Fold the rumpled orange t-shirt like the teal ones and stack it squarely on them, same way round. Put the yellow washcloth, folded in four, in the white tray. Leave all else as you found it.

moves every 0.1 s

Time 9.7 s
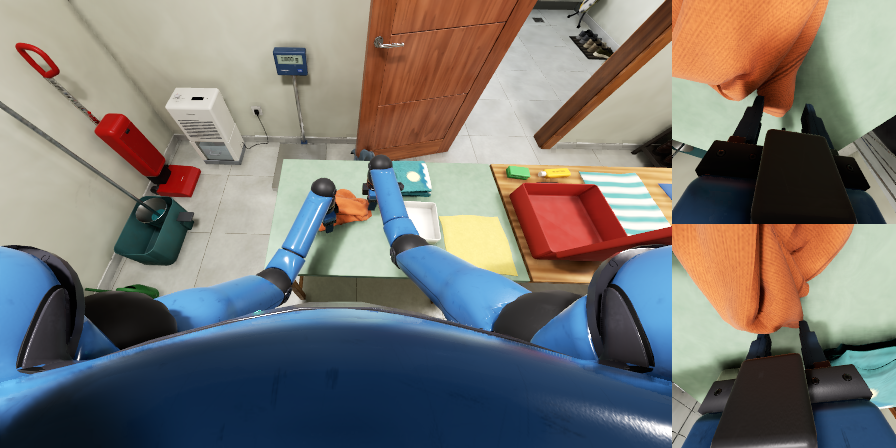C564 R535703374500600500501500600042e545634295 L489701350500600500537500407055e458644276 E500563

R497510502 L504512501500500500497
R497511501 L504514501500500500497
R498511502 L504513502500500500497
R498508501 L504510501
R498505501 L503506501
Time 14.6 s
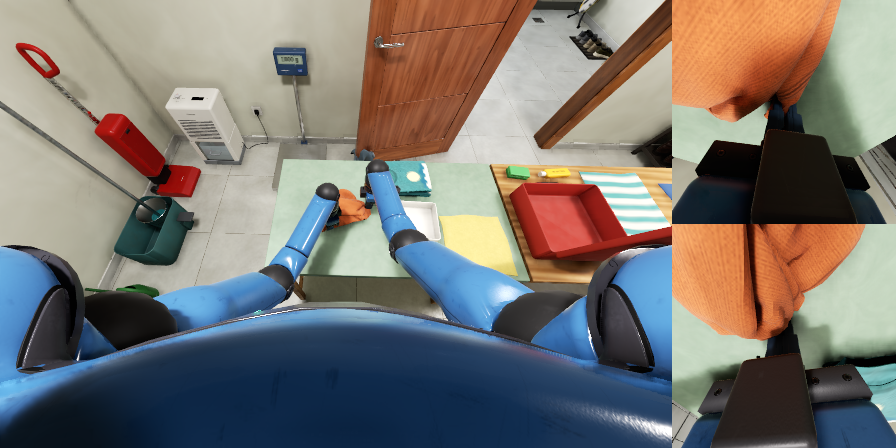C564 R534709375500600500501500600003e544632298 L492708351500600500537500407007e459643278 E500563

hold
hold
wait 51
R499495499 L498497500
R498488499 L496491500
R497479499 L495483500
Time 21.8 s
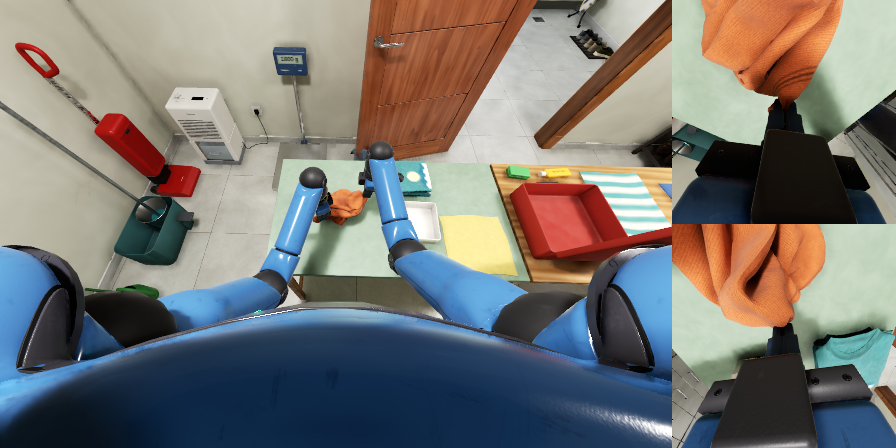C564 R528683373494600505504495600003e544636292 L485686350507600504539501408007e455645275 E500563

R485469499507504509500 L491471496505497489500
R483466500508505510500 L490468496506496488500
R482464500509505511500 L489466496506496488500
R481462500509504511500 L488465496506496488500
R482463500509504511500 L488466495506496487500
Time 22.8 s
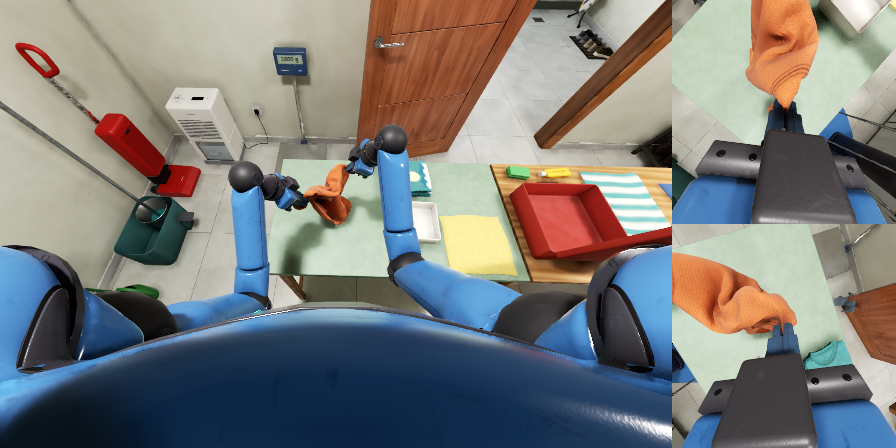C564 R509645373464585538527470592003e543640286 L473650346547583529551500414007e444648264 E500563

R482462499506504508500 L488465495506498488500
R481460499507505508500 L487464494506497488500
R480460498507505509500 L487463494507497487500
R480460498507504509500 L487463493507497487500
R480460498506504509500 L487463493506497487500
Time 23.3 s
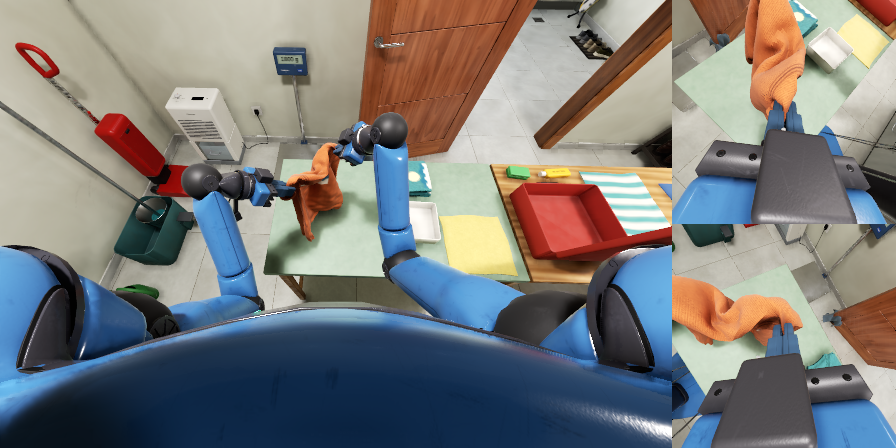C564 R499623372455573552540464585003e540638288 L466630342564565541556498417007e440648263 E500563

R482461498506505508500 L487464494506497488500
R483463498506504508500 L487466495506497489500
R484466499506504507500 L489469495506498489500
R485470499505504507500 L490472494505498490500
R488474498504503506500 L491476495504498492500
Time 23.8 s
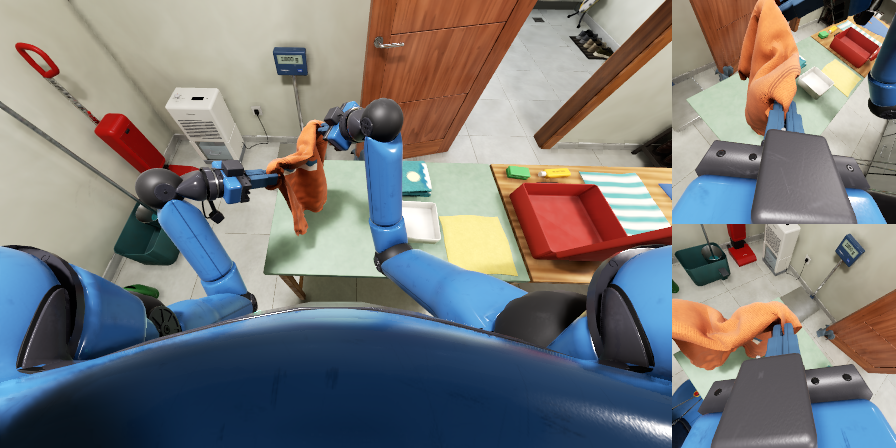C564 R489604372450560563552462577003e534634292 L459612339573546551559495419006e436648264 E500563

R491479498504502504500 L493480496504498493500
R494485499503501503500 L495486498503499495500
R496490500502501502500 L497491499
L499496500501500499500
R500499500
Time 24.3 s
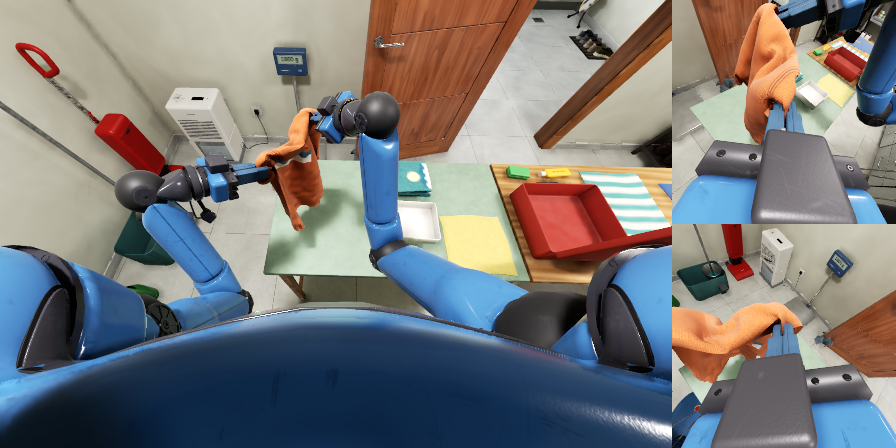C564 R486596371449554567555461574003e532633294 L457605338575538554560494420006e434648265 E500563

hold
hold
hold
hold
hold
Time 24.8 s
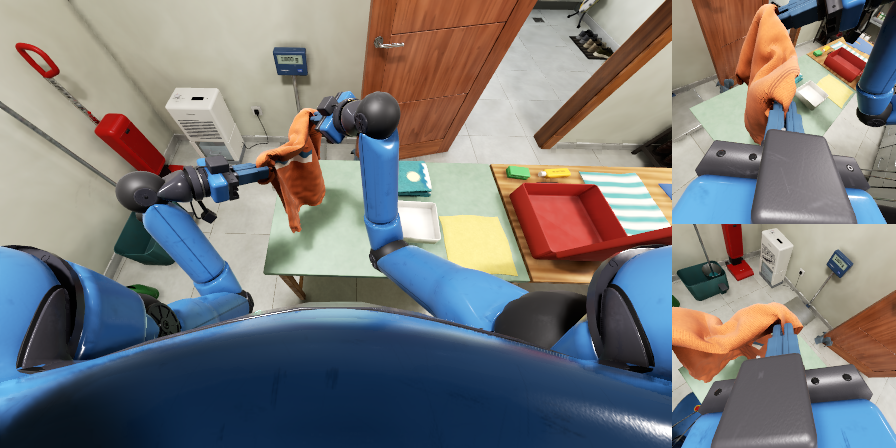C564 R486596371449554567555461574003e532633294 L457605338576537554560494420006e434648265 E500563

hold
hold
hold
hold
hold
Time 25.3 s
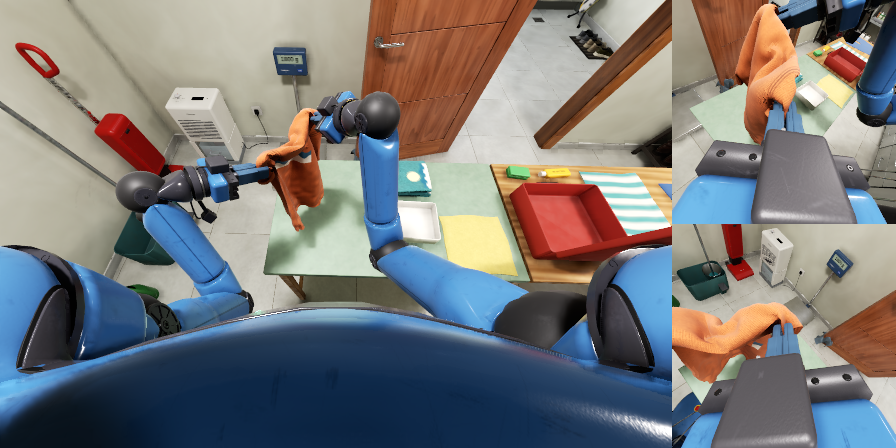C564 R486596371449555567555461574003e532633294 L457605338576538554560494420006e434648265 E500563

hold
hold
hold
hold
hold
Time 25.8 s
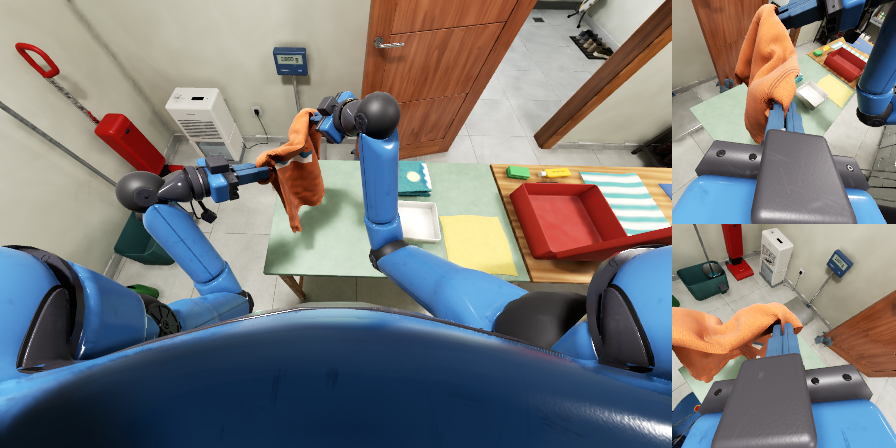C564 R486596371449555567555461574003e532633294 L457605338576538554560494420006e434648265 E500563

hold
hold
hold
hold
hold
R496500500 L498501498499499499500
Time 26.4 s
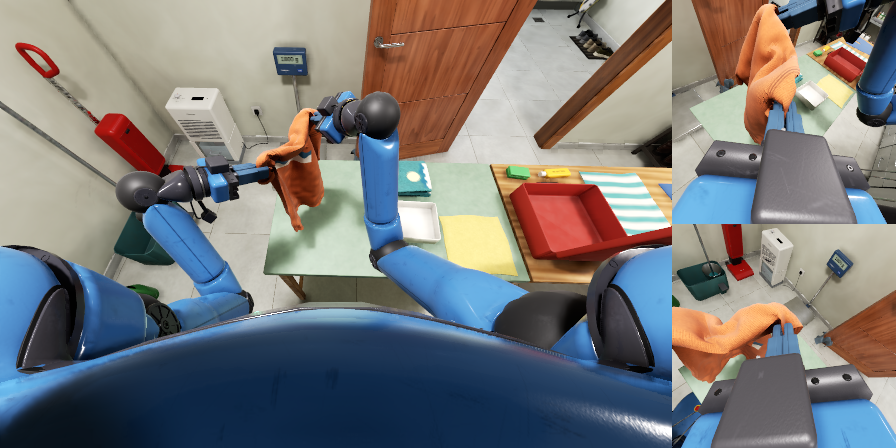C564 R486596371449555567555461574003e532633294 L457605338576538554560494420006e434648265 E500563

R491500499500499500500 L496502496499499498500
R484500499501497500500 L493504494498499497500
R477500499501496500500 L489506492497498496500
R471501499501495499500 L487509490497498495500
R467501499501494499500 L485510488497498494500
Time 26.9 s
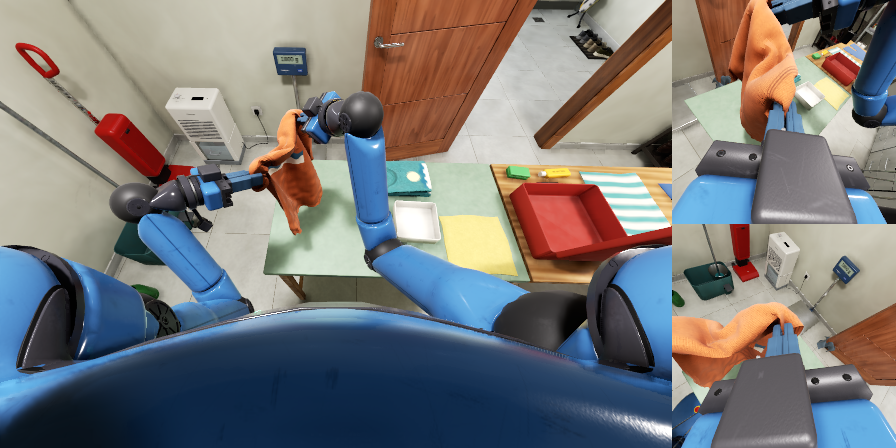C564 R476597371446554564550460577003e527632294 L452608335576535554562487422006e435649259 E500563

R464501499501493499500 L483511487496497494500
R462501498502493499500 L483511486496497494500
R462501498502493499500 L483512486496497493500
R462501498502493499500 L483512487495497493500
R464501498502493499500 L483511488495498494500
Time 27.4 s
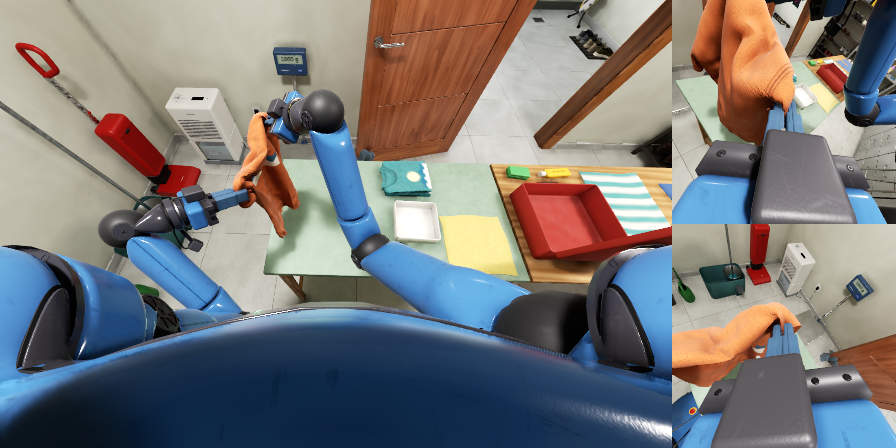C564 R455598371439554558539457581003e519628294 L442615327577530556563473428006e438650251 E500563

R466501499501493499500 L484510488496498494500
R470501499501494499500 L487509490497498495500
R476500499501495499500 L489508492497498496500
R484500499 L492505494498499497500
R490499499501498500500 L496503496499499498500
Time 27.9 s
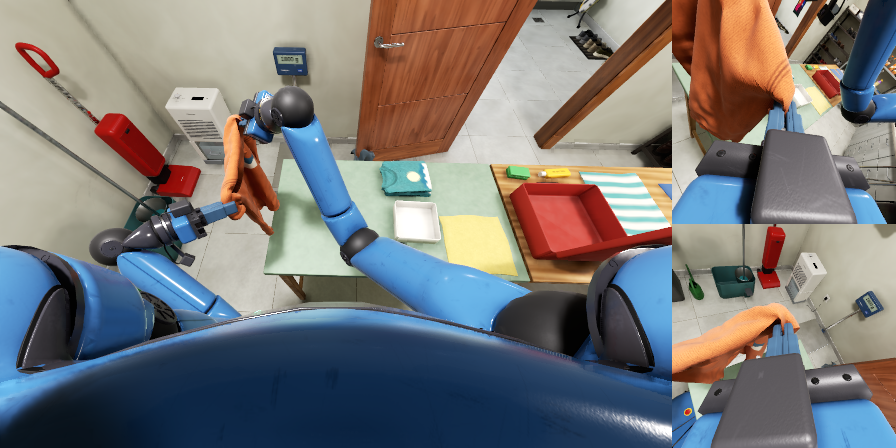C564 R440599370435555553530455584003e513624295 L435619322578526557563463431006e440650248 E500563

R495500499 L499501498
L500500499499500500500
hold
hold
hold
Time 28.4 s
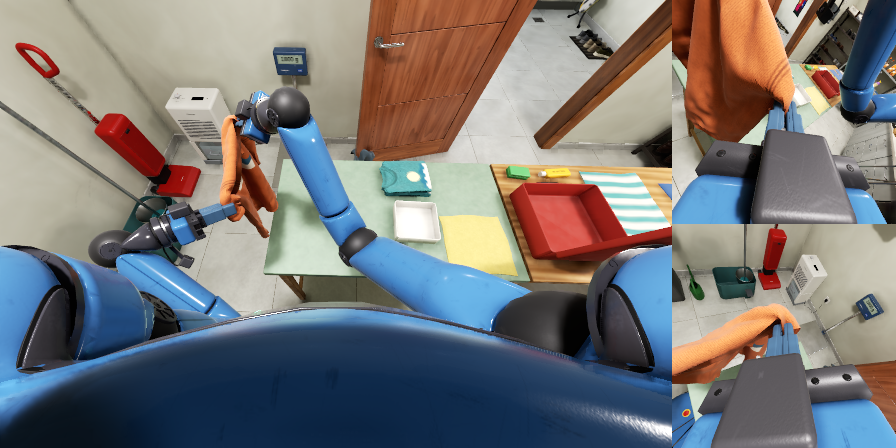C564 R439599370434554552529454584003e512623295 L435620322578526557563462432006e440650247 E500563

hold
hold
hold
hold
hold
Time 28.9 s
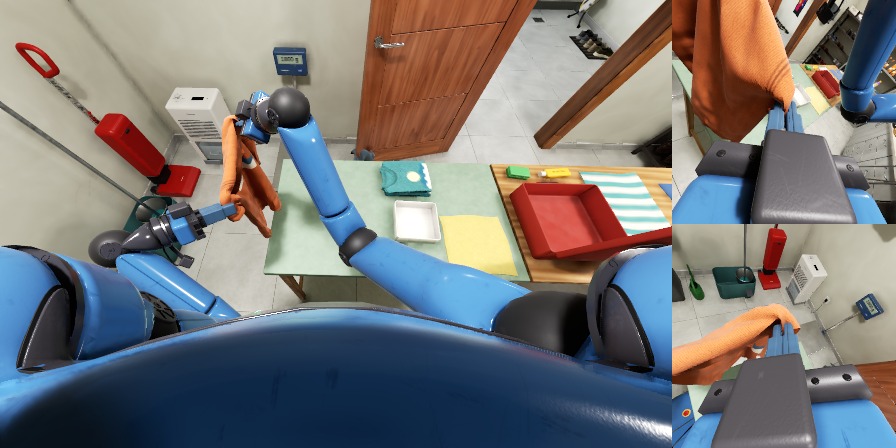C564 R439599370434554552529454584003e512623295 L435620322578526557563462432006e440650247 E500563

hold
hold
R502505500499499499500 L501505499500500501500
R503511500 L502511499499500502500
R504519500498499499500 L503517500497500503500
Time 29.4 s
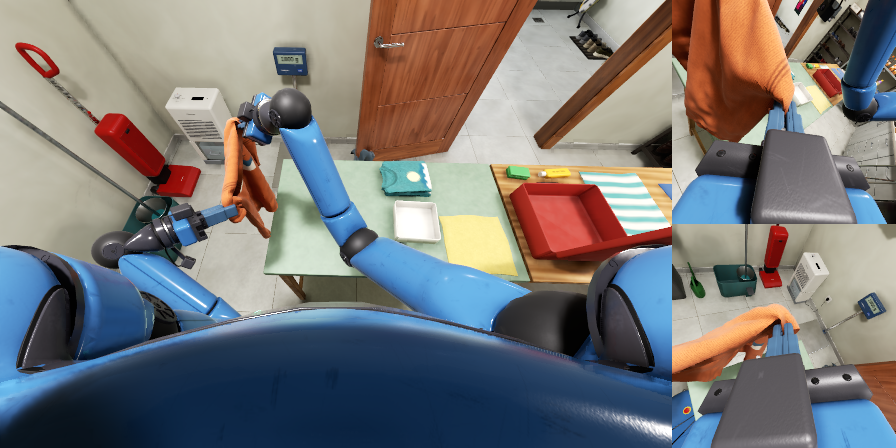C564 R439600370434555551528455585003e513624295 L435621322578527557563462432006e442650247 E500563

R506524500497499498500 L504523500496499504500
R507526500497499497500 L505525500497499504500
R508526499498499497500 L506524499497499504500
R511524499497498498500 L507521499495499504500
R514522499496498498500 L509519499495500505500
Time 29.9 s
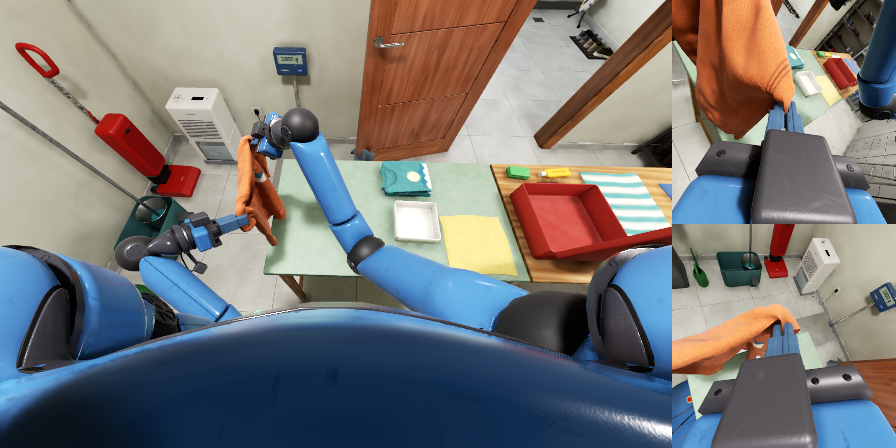C564 R444615370436561546524458588003e518629292 L438635322574537556567462436006e447650242 E500563

R517521499496498497500 L513518499495500505500
R521521500496499497500 L516517498494499505500
R525520499496499498500 L519516498495499505500
R529521499496498497500 L521516498495500505500
R531520499496498497500 L521515498495500505500
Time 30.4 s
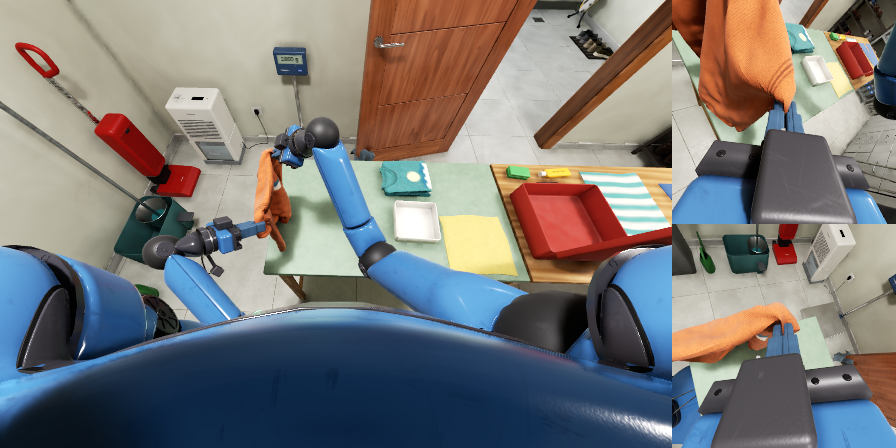C564 R456627370438567540519464591003e525633290 L447645321570549552571463440006e452650234 E500563

R529519499496499498500 L514509499
R518511499
R506503500499500499500
hold
hold
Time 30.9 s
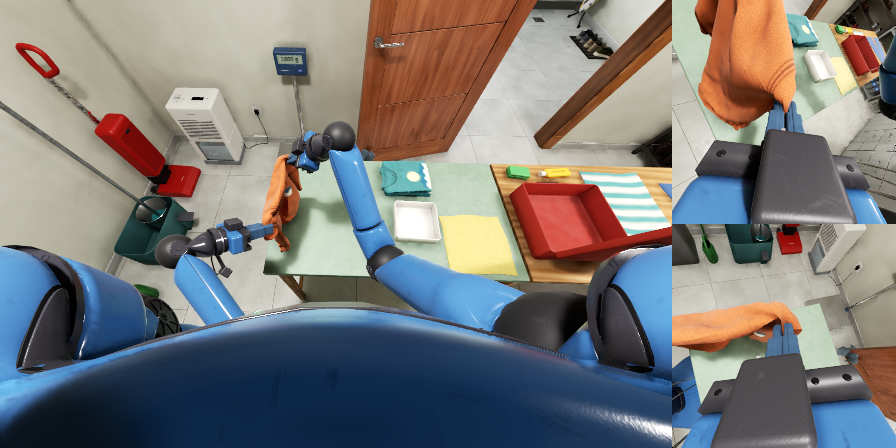C564 R464632370439570537518467593003e530636289 L451647321568552551572463441006e453649232 E500563

hold
hold
hold
hold
hold
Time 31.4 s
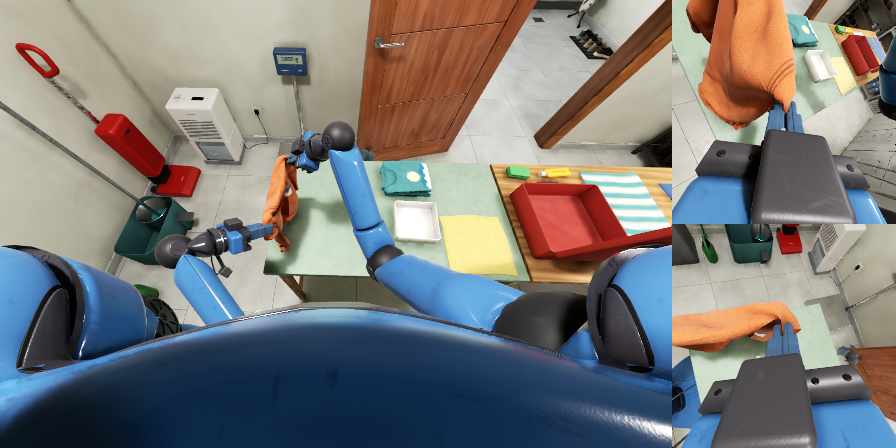C564 R464632370439570537518467593003e529636289 L451647321569552551572463441006e453649232 E500563

hold
hold
hold
hold
hold
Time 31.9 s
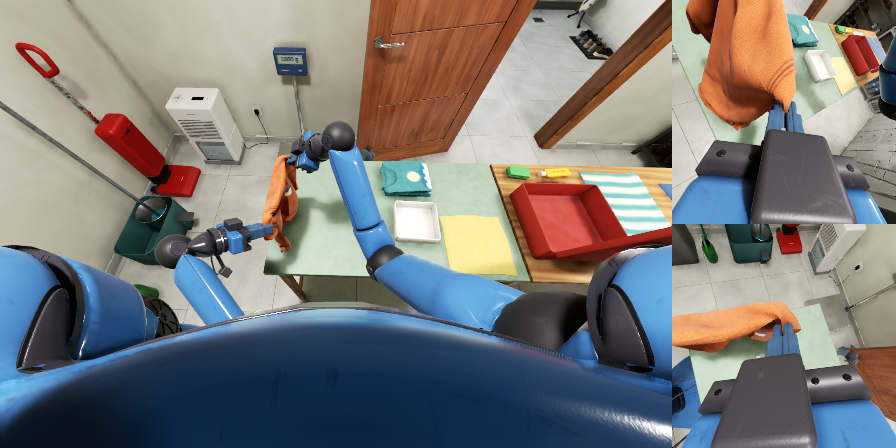C564 R464632370439570537518467593003e530636289 L451647321569552551572463441006e453649232 E500563

hold
hold
hold
hold
hold
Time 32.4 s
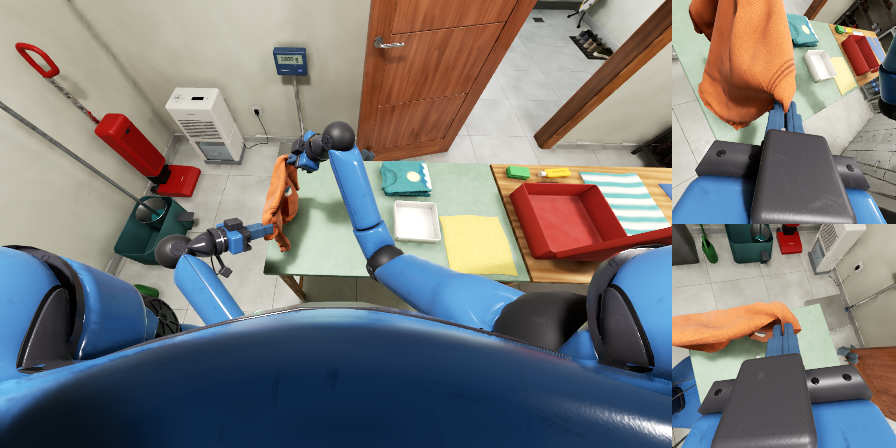C564 R464632370439570537518467593003e530636289 L451647321569552551572463441006e453649232 E500563

hold
hold
hold
hold
hold
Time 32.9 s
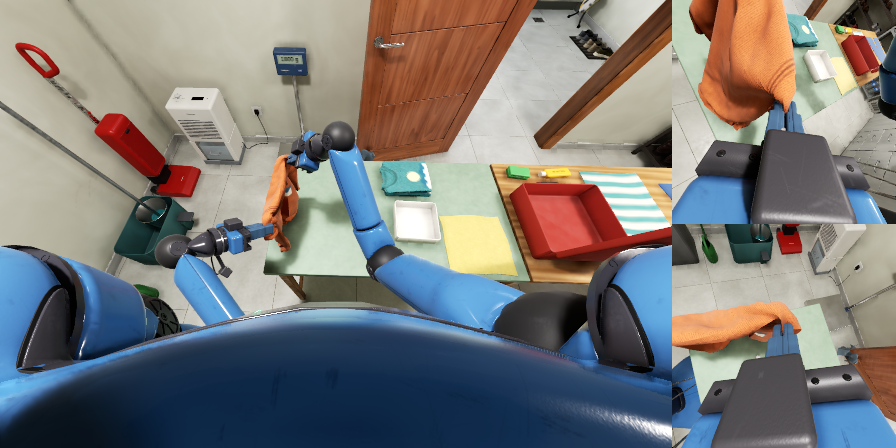C564 R464632370439570537518467593003e530636289 L451647321569552551572463441006e453649232 E500563

hold
hold
hold
hold
hold
R503501500 L503502500498500501500
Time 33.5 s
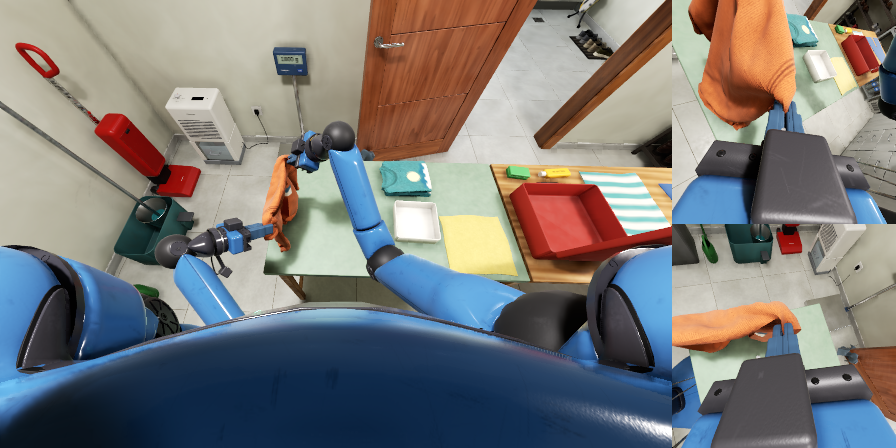C564 R464632370439570537518467593003e530636289 L451647321569552551572463441006e453649232 E500563

R508504500499499500500 L507504500497500501500
R515507500498499499500 L513506500495501502500
R520510500498499499500 L519509500493502503500
R525512500498499499500 L523512501491502503500
R529514501497499498500 L526514500490502503500
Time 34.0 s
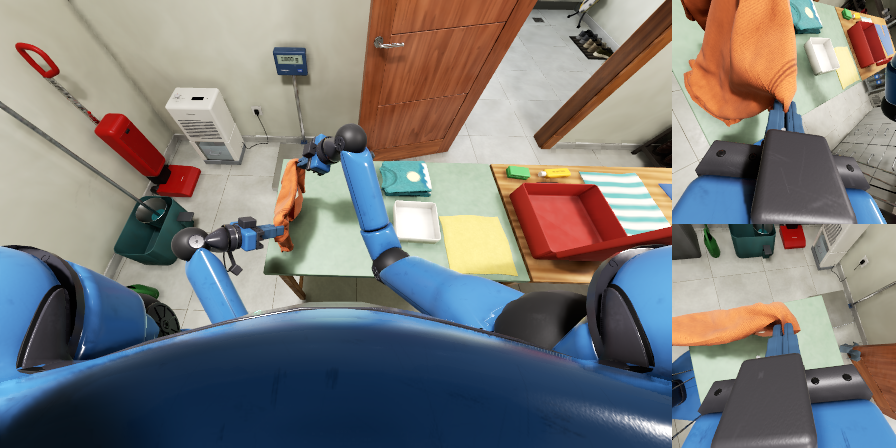C564 R473637370440572534516469594003e534637288 L459652321567561543572460444006e451649230 E500563

R532517501496499497500 L529516500489502504500
R533519500496498497500 L530517500488502504500
R533519500497498498500 L530517500488503504500
R533520500497499498500 L529517499488503504500
R531520500497499498500 L527518498488503504500
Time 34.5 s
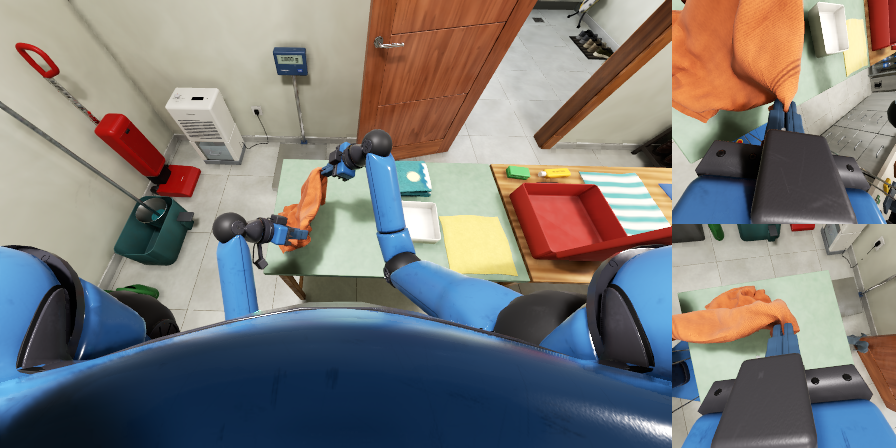C564 R491647370442577527513475596003e542640285 L476662321563573524573453450006e445650233 E500563

R529519500497499498500 L525517499490502504500
R527521499496499496500 L523518499493501505500
R526525499495498495500 L522519499495500506500
R527528499495498495500 L522521498496499507500
R529532499495499494500 L523524498496499508500
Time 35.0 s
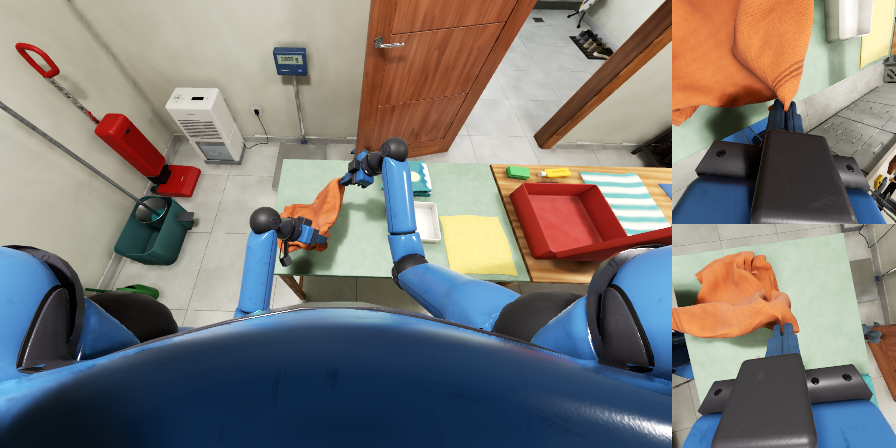C564 R507661370447582519508482598003e547641284 L489673320555583513578455456006e443650238 E500563

R530535499496499494500 L523526499496499508500
R530537499495498494500 L524527499496499508500
R529538498495498494500 L524527498496499508500
R528538498495499494500 L523527498496499508500
R527538498495499494500 L521527498496499508500
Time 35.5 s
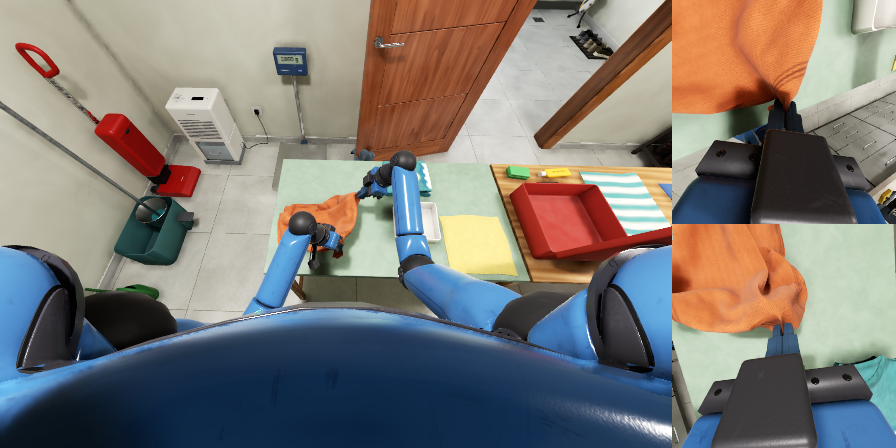C564 R523681369456589510504491600003e551641284 L502688319541591506585465460006e444650245 E500563

R526536499496499494500 L520526499496499507500
R524534499496499495500 L518524498496500507500
R521531499497499496500 L517521498497500506500
R518526499497499496500 L514517499498499505500
R515521499498499496500 L511514499498499504500
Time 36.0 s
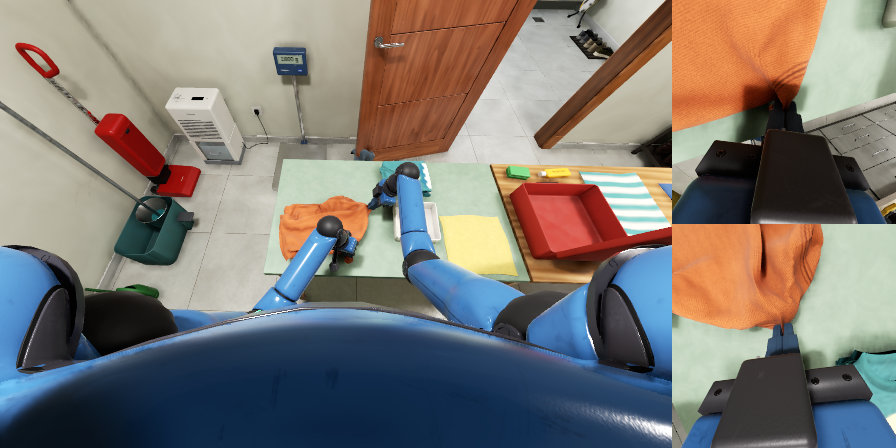C564 R535700368463593502501498600003e554640287 L512701318529596501589474463006e449650252 E500563

R510514500499499497500 L507510499499500503500
R506508500 L505506500499500501500
R503503499499500499500 L502503500
R500501499 L500501499500500500500
hold
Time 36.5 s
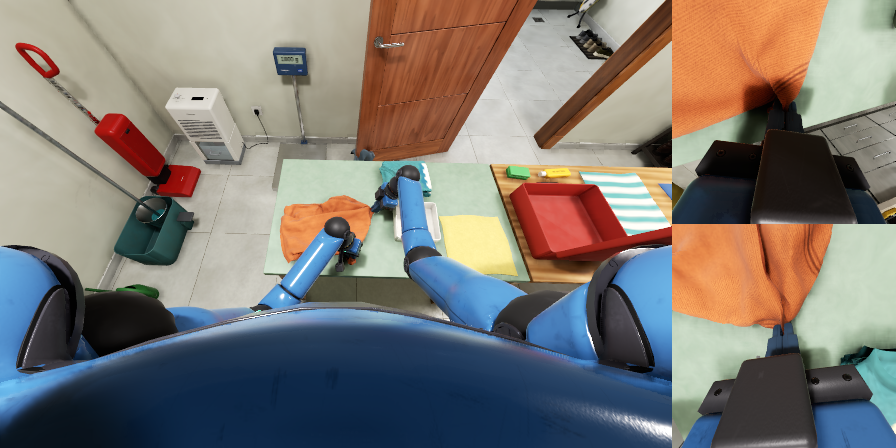C564 R539704368466594500500500600003e554639289 L515704318526597499590475464006e451650254 E500563

L500499500
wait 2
L500500500500500500527
L500501500
L500503500500500500540
L500503500500500500540
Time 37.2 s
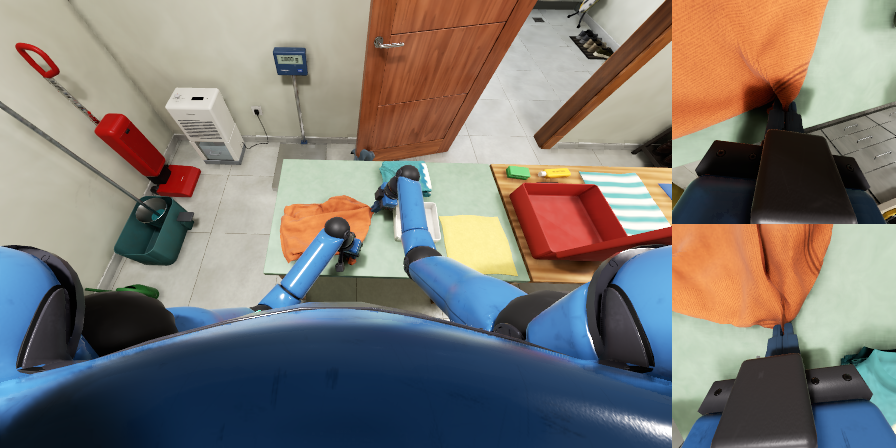C564 R538704368466594500500500600003e554639289 L515705318526597499590475464010e452650255 E500563

L500502500500500500540
L499497500500501500540
L498490500501503500527
L496482500501504500500
L494476501501504500500
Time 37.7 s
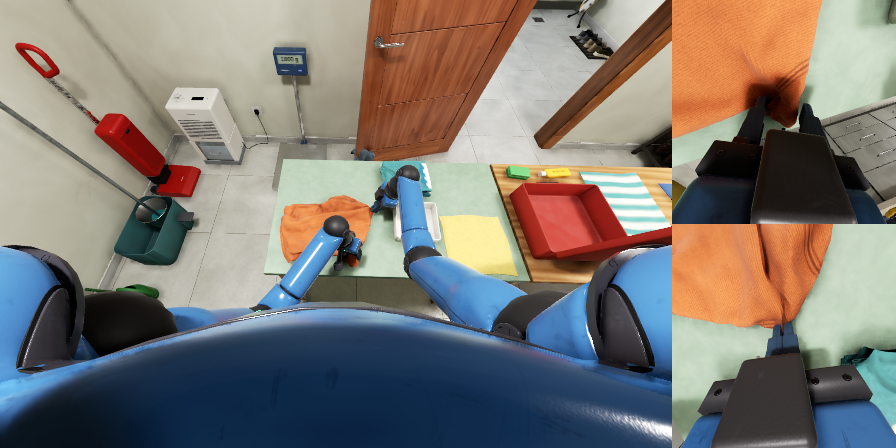C564 R538704368466594500500500600003e554639289 L514702318526597499589476461049e451650254 E500563

L493473501501504500500
L493473501501504501500
L492477502501504501500
L491481503501505500500
L488485505502508500500
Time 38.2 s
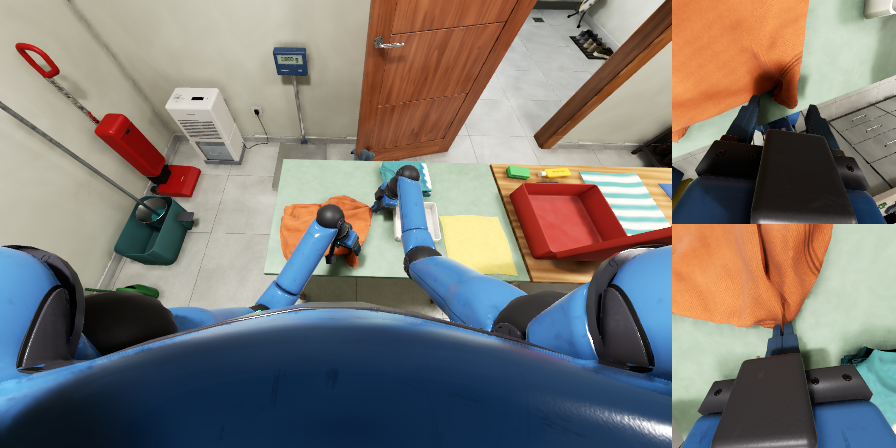C564 R538704368466594500500500600003e554639289 L509688320526597500585477452066e451650255 E500563

L484489507504512501496
L478491511506514501500
L472492514506515500494
L468492517506516500500
L465493519506517501500
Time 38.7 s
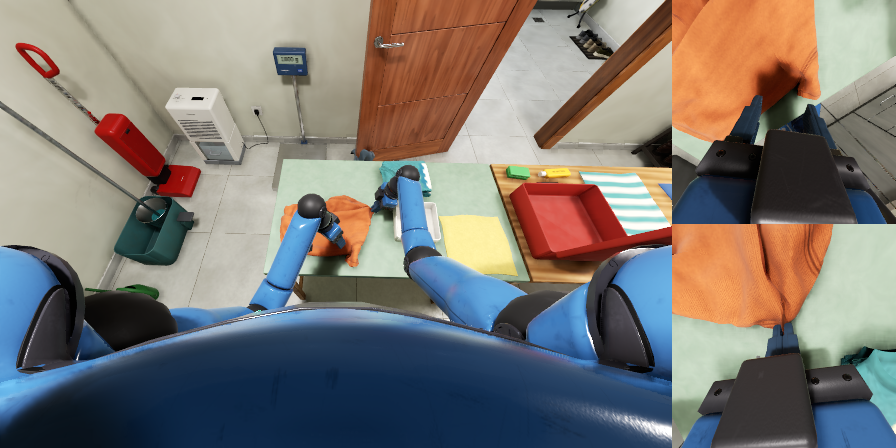C564 R538704368466594500500500600003e554639289 L496683326526597502569483429060e449650256 E500563

L463493521506517502500
L461493522506516502497
L461494523506515501500
L462494522506515501500
L464495521505514501500
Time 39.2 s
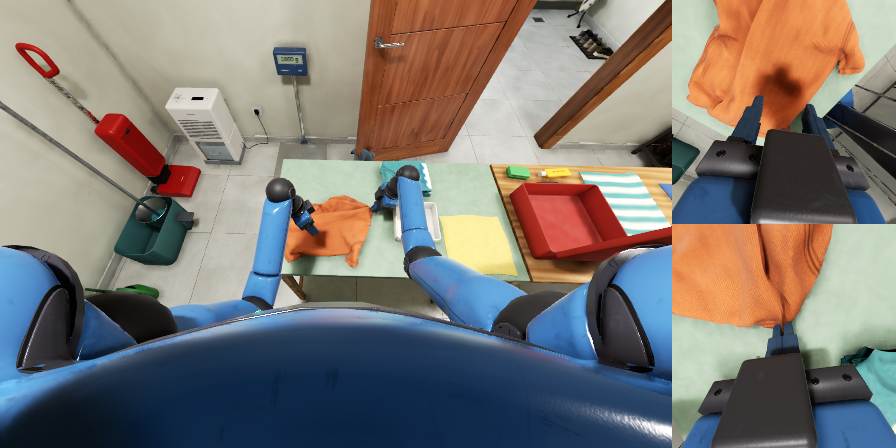C564 R538704368466594500500500600003e554639289 L475679338525597506544494410057e447649261 E500563

L467496520505512501496
L472496517504510501500
L477497514503508501500
L484498509503506501500
L490498506502504500500
